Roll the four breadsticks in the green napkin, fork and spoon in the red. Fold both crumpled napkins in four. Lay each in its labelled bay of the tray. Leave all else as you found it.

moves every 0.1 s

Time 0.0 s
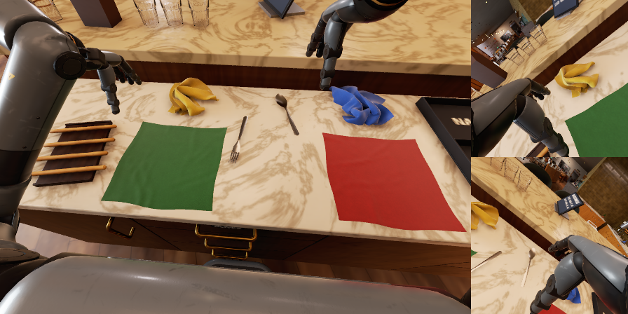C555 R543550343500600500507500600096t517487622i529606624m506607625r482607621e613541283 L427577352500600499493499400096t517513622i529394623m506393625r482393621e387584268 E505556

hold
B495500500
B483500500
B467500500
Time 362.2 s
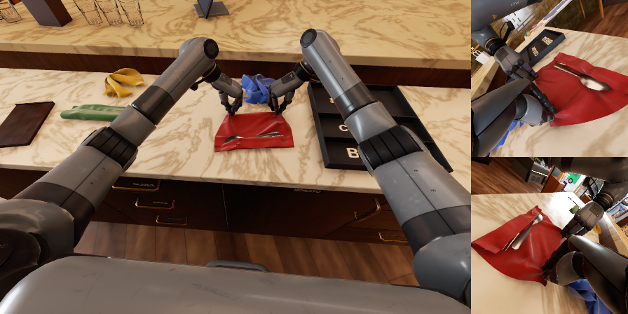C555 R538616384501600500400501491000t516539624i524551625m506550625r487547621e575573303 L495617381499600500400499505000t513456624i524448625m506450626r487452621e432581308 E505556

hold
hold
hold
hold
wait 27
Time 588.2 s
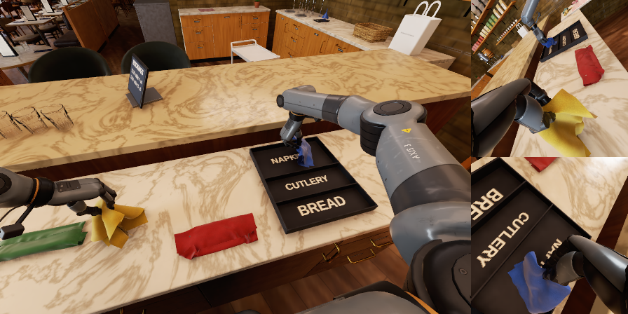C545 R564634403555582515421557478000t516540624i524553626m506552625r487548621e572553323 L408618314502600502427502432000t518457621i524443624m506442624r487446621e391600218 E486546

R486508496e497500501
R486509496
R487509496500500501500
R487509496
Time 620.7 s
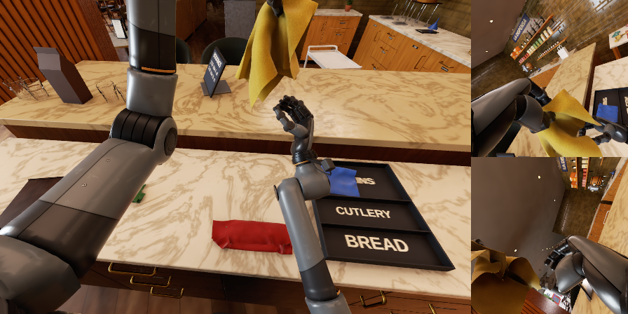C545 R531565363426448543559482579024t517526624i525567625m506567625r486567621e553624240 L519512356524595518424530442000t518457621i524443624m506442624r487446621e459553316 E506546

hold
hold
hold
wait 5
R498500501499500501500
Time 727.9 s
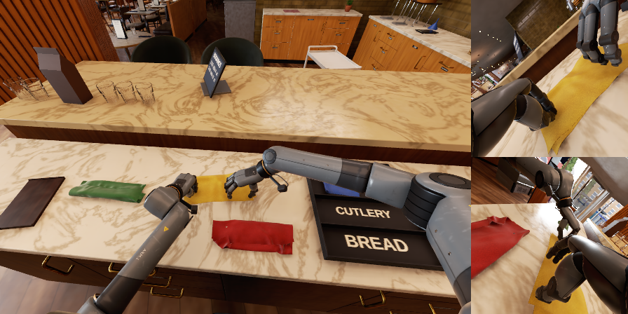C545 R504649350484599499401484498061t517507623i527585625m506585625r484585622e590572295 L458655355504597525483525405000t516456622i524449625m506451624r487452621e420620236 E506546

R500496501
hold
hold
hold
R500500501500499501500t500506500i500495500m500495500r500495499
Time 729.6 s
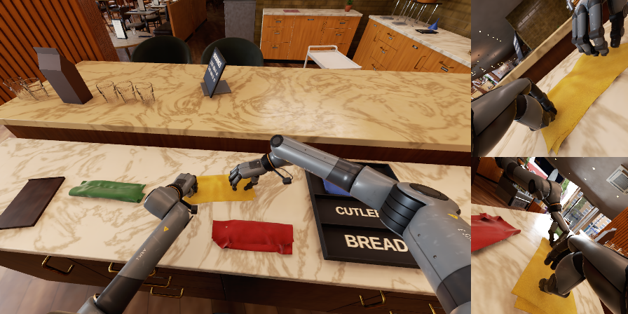C545 R504648359468595497406468491027t517523623i525566625m506567625r486566621e584580295 L458656355504597525483525405000t516456622i524449625m506451624r487452621e420620236 E506546

R500501506500499502500t500504500i500495500m500495500r500495500
R500501506500499501500t500504500i500495500m500494500r500495500
R500500506t500504500i499495500m500494500r500495500
R500500505t500504500i499495500m500494500r500495500
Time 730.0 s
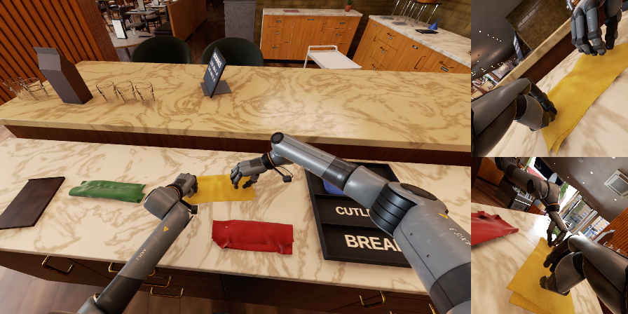C545 R504649361465594496407465490016t517527624i525560625m506560625r486560621e580581296 L458655355504597525483525405000t516456622i524449625m506451624r487452621e420620236 E506546

R500501505t500505500i499494500m500494500r500495500
R499502505t500505500i499494500m500494500r500495500
R499502505t500505500i499494500m500495500r500495500
R499501504t500505500
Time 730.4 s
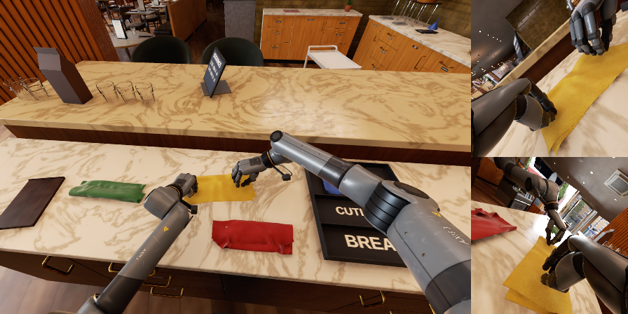C545 R504649363466594496407465490004t517533624i524554625m506553625r487554621e577581297 L458656355504597525483525405000t516456622i524449625m506451624r487452621e420620236 E506546

R499502504t500505500
R499502504t500505500r500499500
R499502503t500505500
R499502502t500505500
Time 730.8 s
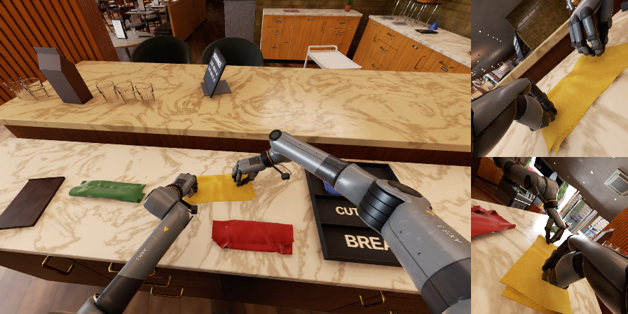C545 R503650364466594496407465490000t517538624i524552625m506551625r487552621e575581297 L458656355504597525483525405000t516456622i524449625m506451624r487452621e420620236 E506546

R500501502t500503499i500497499m500499499
Rt500507498i500495498m500498499
R500500501t500505498i500496498
Rt500503499i500498499m500499500
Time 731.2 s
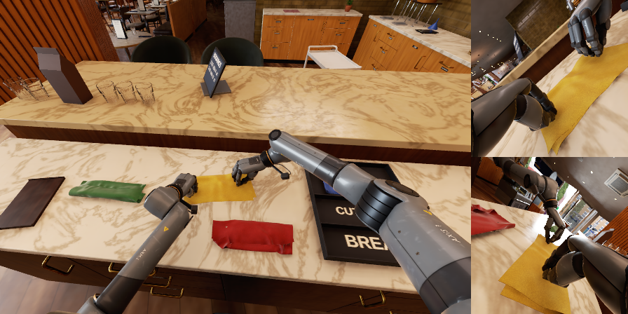C545 R503650365466594497407465490000t517540624i524551625m506550624r487552621e574581297 L458656355504597525483525405000t516456622i524449625m506451624r487452621e420620236 E506546

hold
Ri500497499
R500501500
R500502500
R500504500
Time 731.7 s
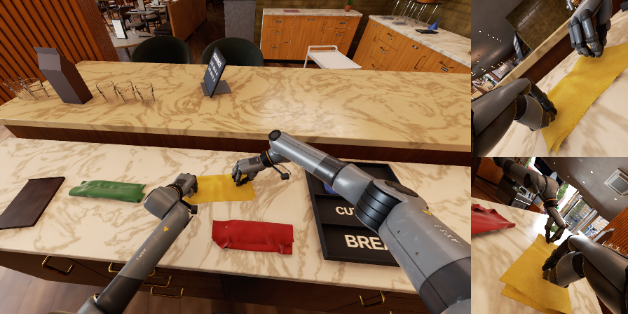C545 R503651365466594497407465490000t516540623i524552625m506550625r487552621e574581297 L458656355504597525483525405000t516456622i524449625m506451624r487452621e420620236 E506546

R500505500
R500505500
R499505500
R499505500
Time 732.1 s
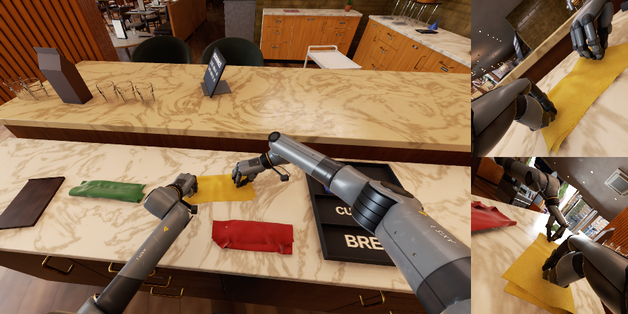C545 R503653365466594497407465490000t516540623i524552625m506550625r487552621e572582297 L458656355504597525483525405000t516456622i524449625m506451624r487452621e420620236 E506546

R500504500
R500503500t501505498i499494498m500497499r500496500
R500504500t501510496i499491497m500495498
Rt502512496i499489497m500495498
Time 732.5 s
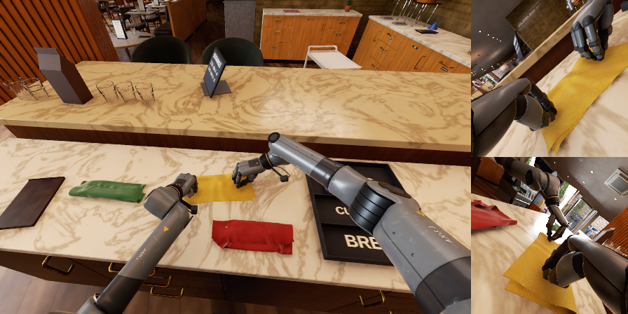C545 R503654365466594497407465490000t516542623i524551625m506549624r487548621e571583298 L458656355504597525483525405000t516456622i524449625m506451624r487452621e420620236 E506546

hold
hold
Rm500496498
Rt502512496
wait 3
R498504500
R496504500
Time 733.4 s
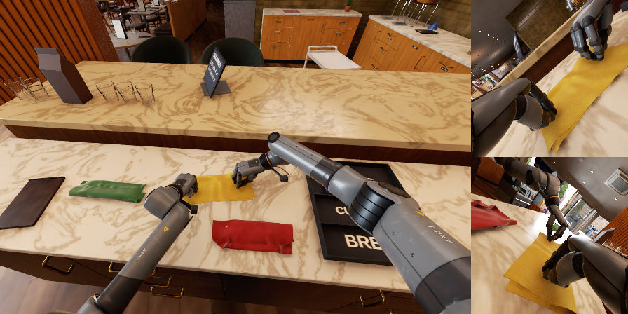C545 R503654365466594497407465490000t516542623i524550625m506549624r487548621e571583298 L458656355504597525483525405000t516456622i524449625m506451624r487452621e420620236 E506546

R495504500
R494504500
R494503499
R494503499
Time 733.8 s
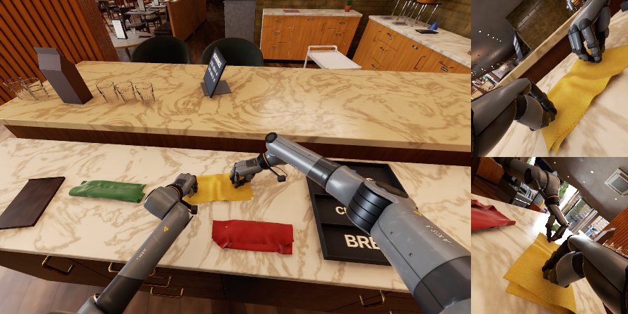C545 R501653365466594497407465490000t516541623i524549625m506549624r487548621e570583298 L458656355504597525483525405000t516456622i524449625m506451624r487452621e420620236 E506546

R494504499
R493504499m500495498
R494504499e496498502
R494504499
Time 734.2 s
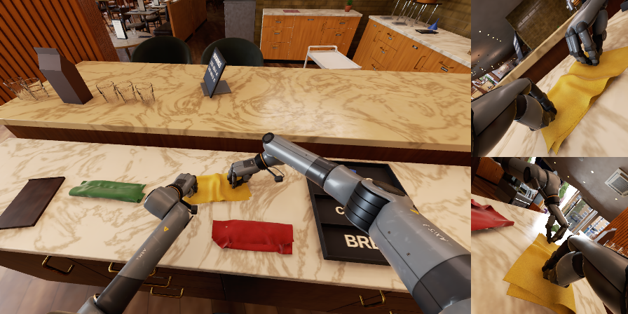C545 R498654364466594497407465490000t516541623i524549625m506548625r487548621e569582298 L458656355504597525483525405000t516456622i524449625m506451624r487452621e420620236 E506546

R494504500
R494504499
R494504499
R493504499
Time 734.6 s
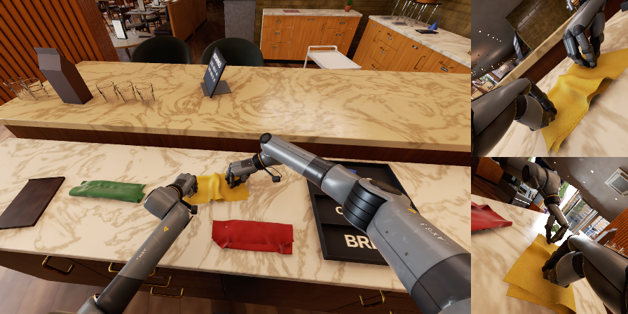C545 R496654364466594497407465490000t516541623i524549625m506548625r487548621e568582299 L458656355504597525483525405000t516456622i524449625m506451624r487452621e420620236 E506546

R493504499
R493504499
R493504499
R494504499
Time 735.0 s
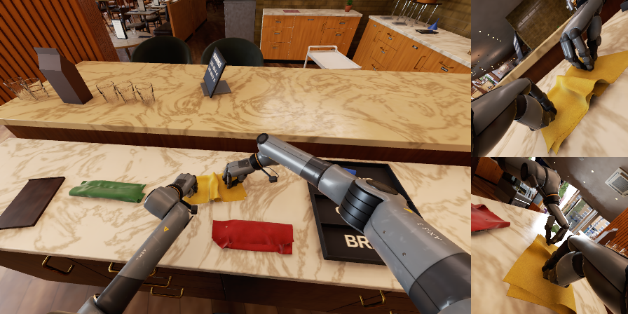C545 R493654364466594497407465490000t516541623i524549625m506548625r487548621e566582299 L458656355504597525483525405000t516456622i524449625m506451624r487452621e420620236 E506546

R495504499
R495504499
R496504499
hold
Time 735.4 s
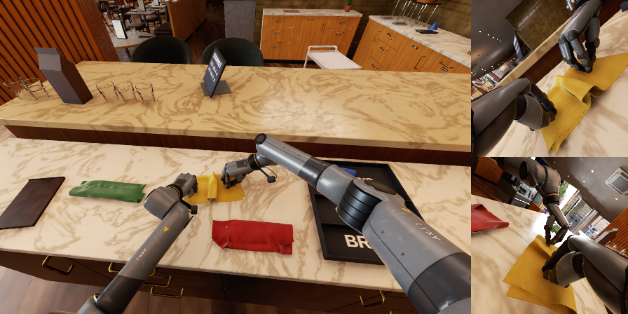C545 R492654364466594497407465490000t516541623i524549625m506548625r487548621e565582299 L458656355504597525483525405000t516456622i524449625m506451624r487452621e420620236 E506546

hold
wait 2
R499502499 L499500501
R499499499 L499498500
R500496500i499491497 L499495500
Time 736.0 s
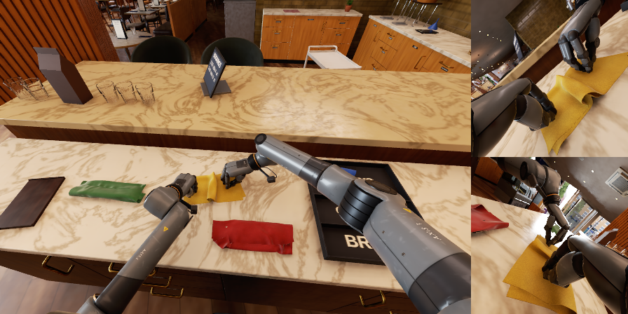C545 R492653363466594497407466490000t516541623i524549624m506548625r487548621e566582298 L458655354504597525483525405000t516456622i524449625m506451624r487452621e420620236 E506546

R501493500 L499492500
R501490500 L499491499
R501490500 L499491499
R500492500 L499494499m500506496r500498500
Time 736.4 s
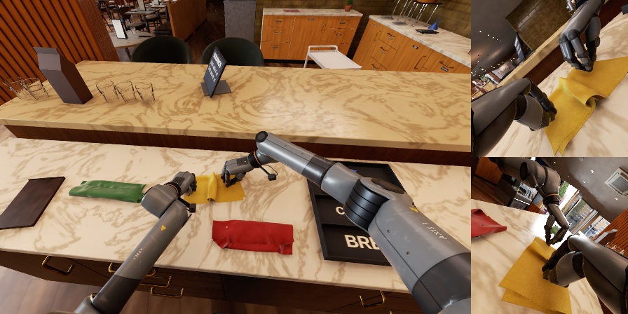C545 R492650363466594496407465490000t516541623i524550625m506548625r487548621e569581299 L457652354504597525483525405000t516456622i524449625m506451624r487452621e419619236 E506546

R501495501t501504499i500499499m500502499r500504500 L499495500i499516492r500496500
Rt501501500i500501500m500503500
Lt503484493i499512494m500504497
R500500499t501502499 Lt502493496i499507497m500501499
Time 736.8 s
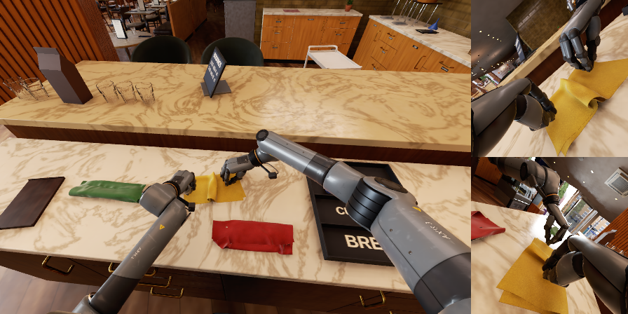C545 R492648364466594497407466490000t516541624i524552625m506551625r487551621e570581299 L457651354504597525483525405000t516456622i524449624m506451624r487449621e418619236 E506546

Ri500498499m500499500 Lt501501499i500502499m500499500
Lt500503500i500501500m500499501
Rm500499499
R498499500t500495500i500505500m500506500r499507501 L498499499501500499500i500501500m500499501
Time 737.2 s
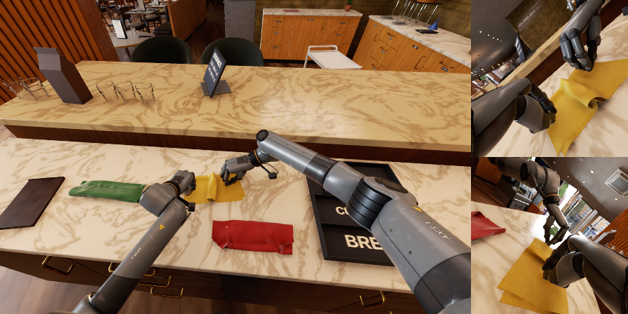C545 R492648363466594496407465490000t516541623i524552625m506550625r487552621e570581299 L457651354504597525483525405000t516459622i524448625m506449624r487449621e418619236 E506546

R497498500500501499500t500482501i501516501m500519501r498518501 L495498497502500499500
R495496499500501497500t500474501i503527501m500524502r498521500 L492496496503500500500
R494495498500501496500i502518500m500522500r498520499 L490495494504500500500
R493495498501501496500i501512499 L489494494505500499500
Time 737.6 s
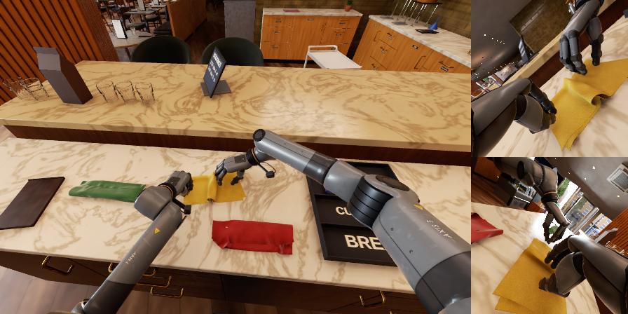C545 R491647363468595497406468491033t516522624i526572626m506571626r485570622e570579299 L454649353504596528484528406000t516460622i524448625m506449625r487449621e417618232 E506546

R493495499501501496500e500490506 L488495494504500499500i500502499
R492495500500501495500 L488495494504500499500m500501499
R492497500500501495500r500501500 L488495494505500499500t501499500
R491498499501500495500 L488496495505500499500
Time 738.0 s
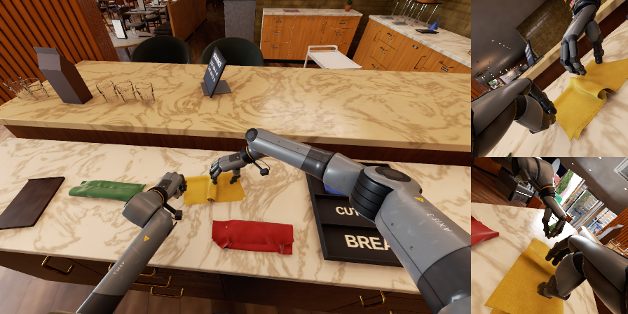C545 R487645363476597498403475493048t516514624i526578625m506579625r485579621e570575301 L449647350506593535484536408000t516460622i524449624m506450624r487449621e415616226 E506546

R491498499501500495500 L490496495504500499500
R491498499501501495500 L491496495503500499500
R491500499500501495500 L490497495503500500500
R490500499500501495500 L490497495504500500500t500498500
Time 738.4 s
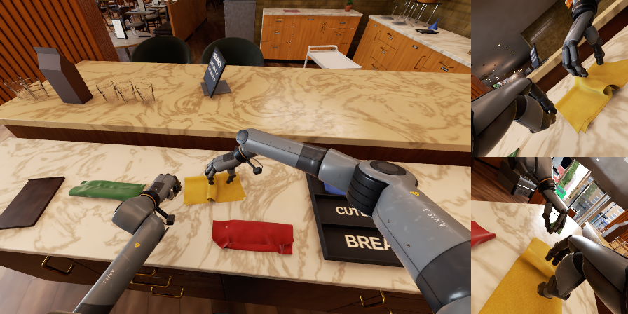C545 R484645363483599499402483493048t516514624i526579625m506579625r485579621e567572303 L444645348507591540485541410000t516460622i524449625m506450624r487449621e413614221 E506546

R490500499501501494500 L491497496504500499500
R490500500501500494500 L492497496503500499500
R490501499500500494500 L492498496503500500500
R491501499500501494500 L492499497503500500500m500501500
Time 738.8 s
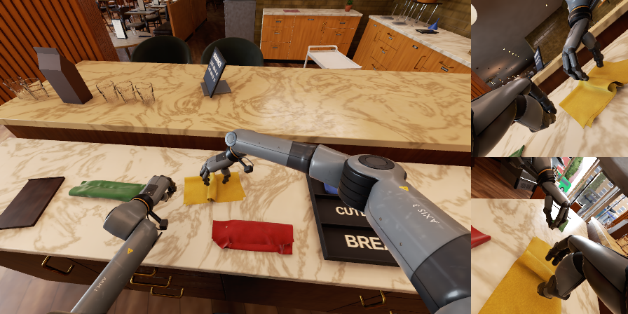C545 R480645362490600499401490494048t516514624i526579625m506579625r485579621e562570304 L441644347508589545485545412000t516459622i524448625m506449624r487449621e413613217 E506546

R491501500501501495500 L493499498
R493502500501500496500 L495499498501500499500
R495501499 L497499498t501498500i500503499
R498500500500500499500 L499500499501500500500
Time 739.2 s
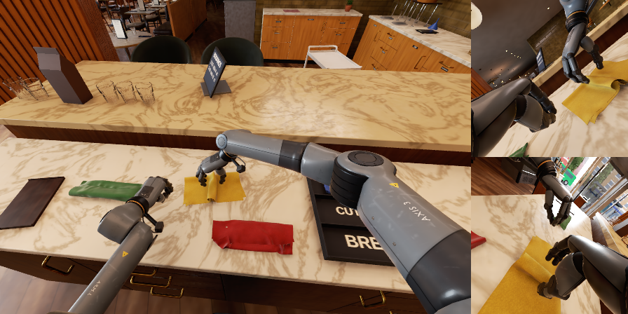C545 R477646362497600500400497495048t516514624i526579625m506579625r485579621e558569305 L438643346508588547485548413000t516459623i524448625m506449625r487449621e412612215 E506546

R500500500
hold
hold
R500501500
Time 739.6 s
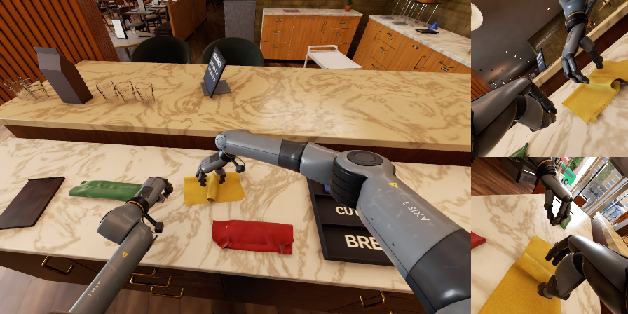C545 R476646362498600500400498495048t516514624i526579625m506579625r485579621e557568305 L438643346508588548485548414000t516459623i524448625m506449625r487449621e412612215 E506546

R500503500
R500505500
R500506500
R500507499
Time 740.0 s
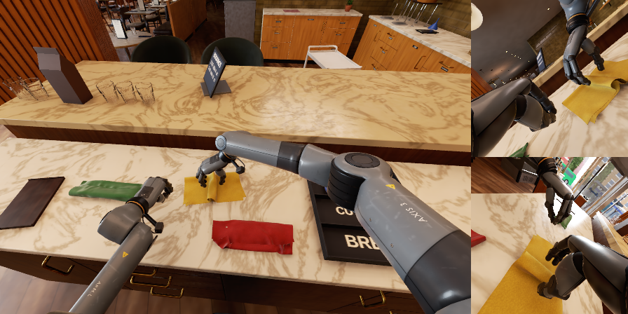C545 R477647362498600500400498495048t516514624i526579625m506579625r485579621e556570304 L438643346508588548485548414000t516459623i524448625m506449625r487449621e412612215 E506546

R500507500 Li500502499
R501507500
R500507500
R500507500
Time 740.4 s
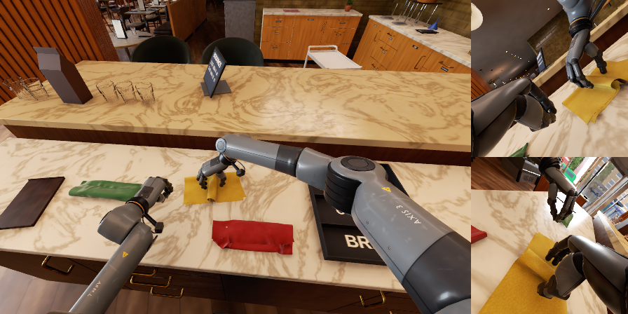C545 R477651362498600500400498495048t516514624i526579625m506579625r485579621e555572304 L438643346508588548485548414000t516459623i524448625m506449625r487449621e412612215 E506546

R500506500
R500505500
R500503500
hold
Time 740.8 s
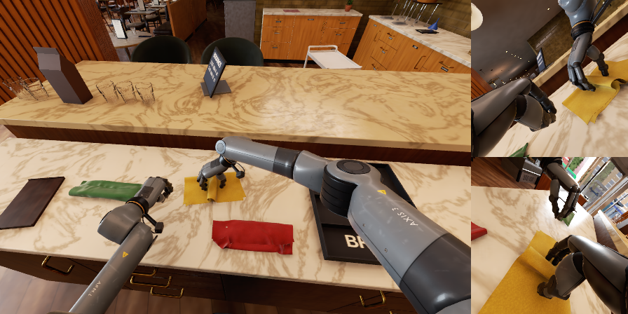C545 R477653362498600500400498495048t516514624i526579625m506579625r485579621e554573303 L438643346508588548485548414000t516459623i524448625m506449625r487449621e412612215 E506546

R500500500
Li500503499
hold
R500500499t501504500i500497500m500497500r500497500
Rt501506500i500495500m500494500r500495500
Ri500495500
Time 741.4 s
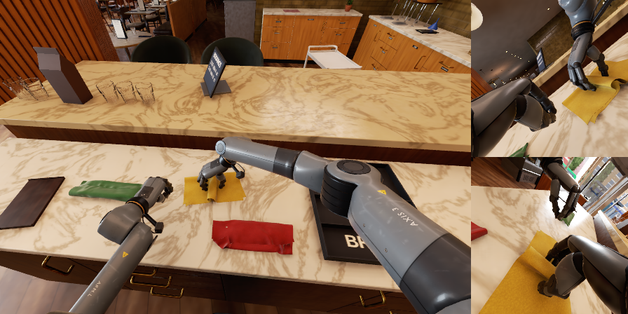C545 R477653362498600500400498495041t517518624i526575625m506575625r485576621e554573303 L438643346508588548485548414000t516459623i524448625m506449625r487449621e412612215 E506546

Rt500505500i499494500m500494500r500495500
Rt500505500i499494500m500494500r500495500
Ri499494500m500494500r500495500
Rt500505500i499494500m500494500r500495500
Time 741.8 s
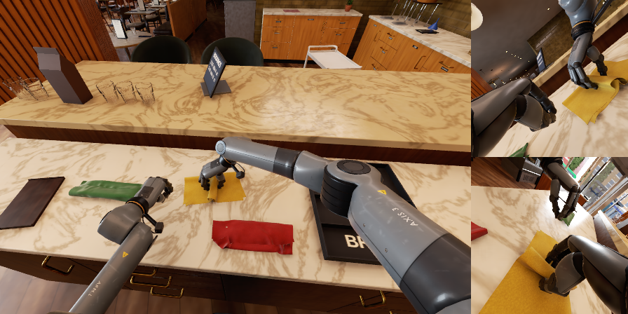C545 R477653362498600500400498495030t517523624i526569625m506569625r485571621e554573303 L438643346508588548485548414000t516459623i524448625m506449625r487449621e412612215 E506546

Rt500505500i499494500m500494500r500495500
Rt500505500i499494500m500494500r500495500
Rt500505500i499494500m500494500r500495500
Rt500506500i499493500m500494500r500495500
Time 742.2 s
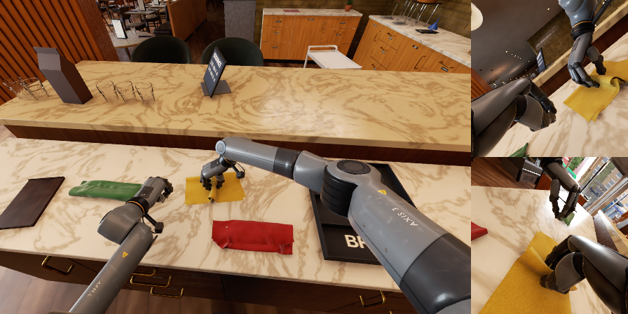C545 R477653362498600500400498495017t517528624i525562625m506562625r486564621e554573303 L438643346508588548485548414000t516459623i524448625m506449625r487449621e412612215 E506546

Rt500506500i499493500m500494500r500495500
Rt500506499i499493499m500494499r500495500
Rt500507499i499492499m500494499r500495500
Ri499493499m500494499r500495500
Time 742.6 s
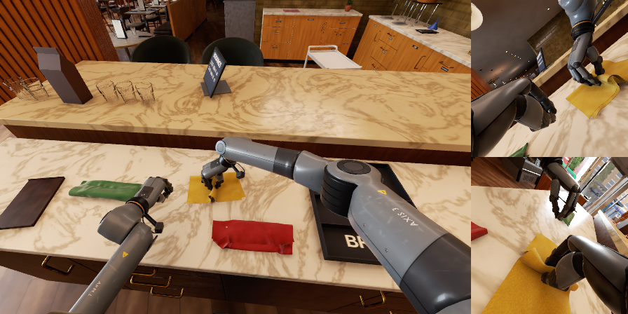C545 R477653362498600500400498495004t517535624i524554625m506555625r486558621e554573303 L438643346508588548485548414000t516459623i524448625m506449625r487449621e412612215 E506546

Rt500505500i499494499m500495500r500495500
Rt500505500m500495500r500495500
Rt500503499i500498499m500498499r501494500
Rt501514495i499491496m500495497r501494500
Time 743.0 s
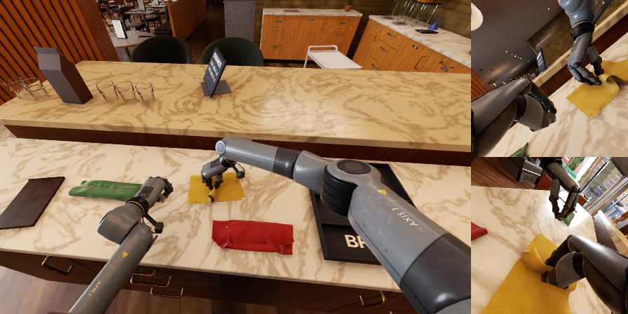C545 R477653362498600500400498495001t517535624i524552625m506552626r487551621e554573303 L438643346508588548485548414000t516459623i524448625m506449625r487449621e412612215 E506546

Rt503525490i499485493m500492495
Rt504532486i498480491m500489494
hold
Lt501499499
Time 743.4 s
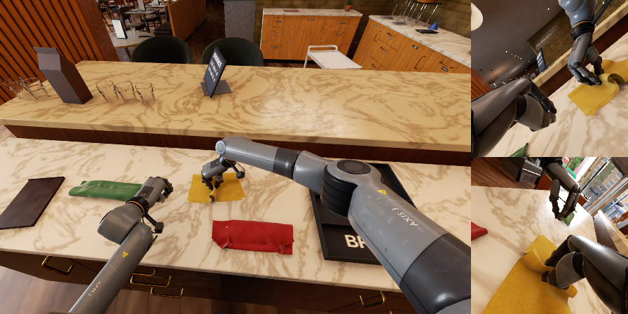C545 R477653362498600500400498495000t517536624i524551625m506553625r487549621e554573303 L438643346508588548485548414000t516459623i524448624m506449625r487449621e412612215 E506546

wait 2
R500499500 Li500502500
R500496500e500494503
R500493500
R501491500 Li500502499
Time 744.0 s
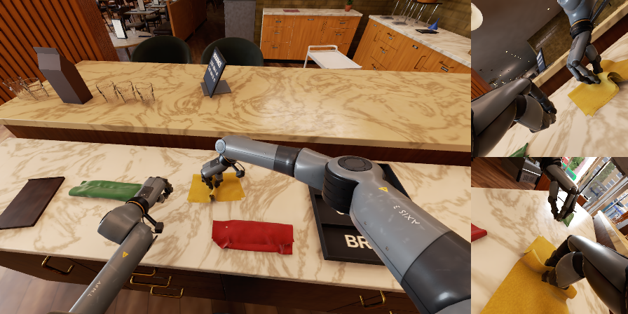C545 R477652362498600500400498495000t517536624i524551625m506553625r487549621e555571304 L438643346508588548485548414000t516460622i524449625m506450625r487449621e412612215 E506546

R500489500
R500488500
R500488500 Lt501497500i500502499
R500488500
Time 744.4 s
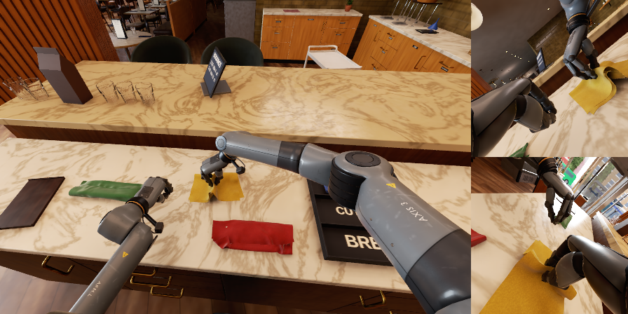C545 R477647362498600500400498495000t517536624i524551625m506553625r487548621e557569305 L438643346508588548485548414000t516460622i524449625m506450625r487449621e412612215 E506546

R500487500
R501487500
R500487500 Li500503499
R500487500
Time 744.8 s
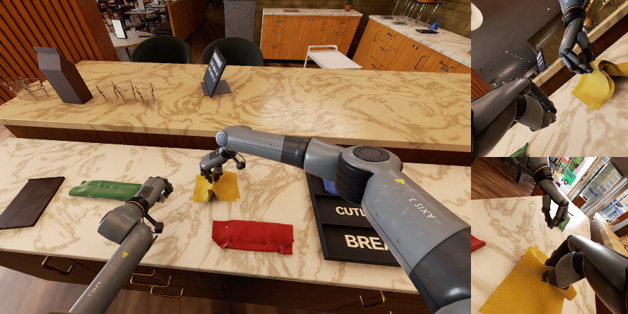C545 R477641362498600500400498495000t517536624i524551625m506553625r487548621e559566306 L438643346508588548485548414000t516459623i524448625m506450625r487449621e412612215 E506546

R500487500 Lt500499499i500502499
R501487500
R500486500
R500485500e503489502
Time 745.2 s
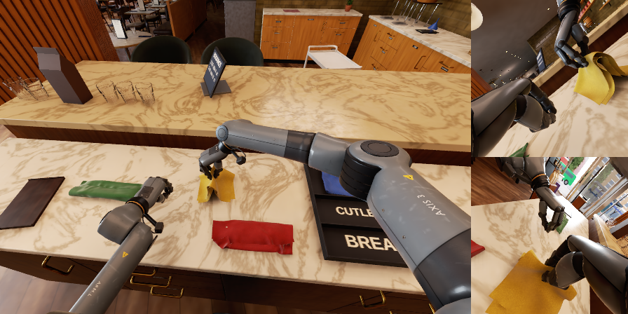C545 R477635362498600500400498495000t517536624i524551625m506553625r487548621e561563306 L438643346508588548485548414000t516460622i524448624m506450625r487449621e412612215 E506546

R500485500 Lt501498500i500503499
R500486500
R500486500
R500485500
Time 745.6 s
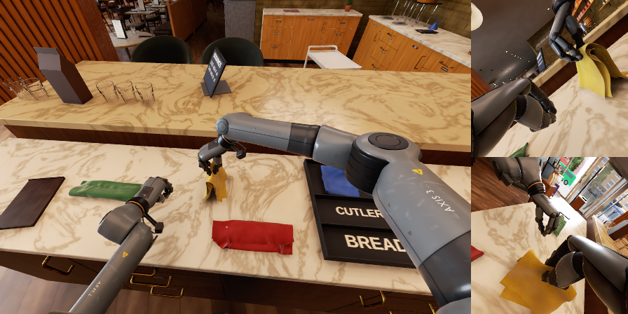C545 R477629362498600500400498495000t517536624i524551625m506553625r487548621e563559307 L438644346508588548485548414000t516460623i524449624m506450625r487449621e412612215 E506546

R501484500
R500484500
R500484500
R500484500
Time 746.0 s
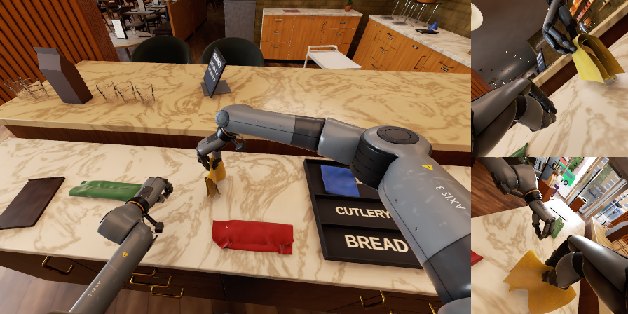C545 R477622362498600500400498495000t517536624i524551625m506553625r487548621e564556307 L438644346508588548485548414000t516459623i524448624m506450625r487449621e412612215 E506546

R500485500
R500486500e501489501
R500489500
R500492500
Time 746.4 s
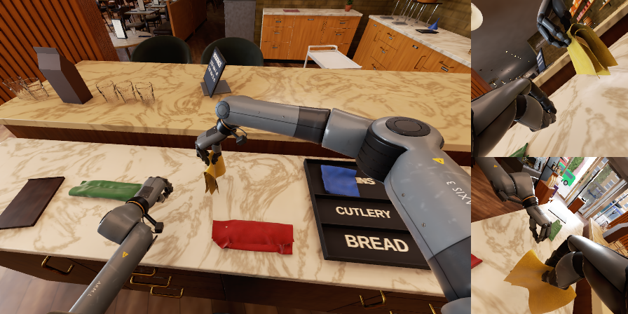C545 R477617362498600500400498494000t517536624i524551625m506553625r487548621e565552307 L438643346508588548485548414000t516459623i524448624m506450625r487449621e412612215 E506546

hold
hold
hold
hold
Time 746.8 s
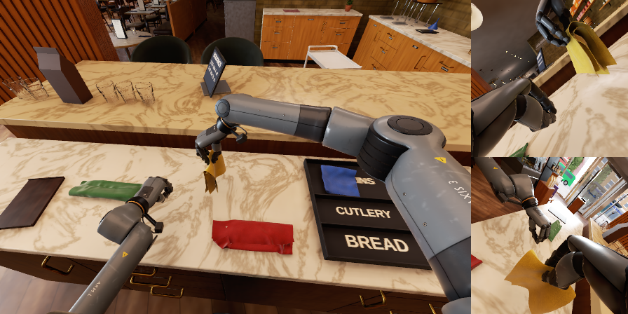C545 R477615362498600500400498495000t517536624i524551625m506553625r487548621e565551307 L438643346508588548485548414000t516459623i524448624m506450625r487449621e412612215 E506546

hold
hold
hold
hold
